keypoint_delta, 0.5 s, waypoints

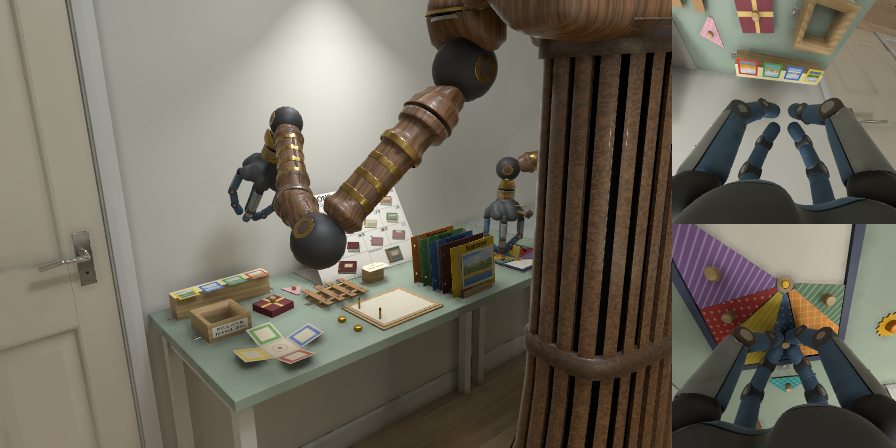R 560 618 1815, -6 100 -3, -96 -5 27, 13, tips 0 -15 178, 17 0 179, 1 18 179, -15 0 178. L -256 346 1415, -46 85 27, 0 31 -95, 24, tips 0 22 179, 22 0 179, 0 -22 179, -21 0 179. Camera 646, -1 27 96, 100 5 0

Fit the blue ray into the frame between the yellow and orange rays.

R499499501511500496490499502t500494500i505500499m499504500r494500500 L500500500500501496500499504t500500501i500500500m500500501r500500500
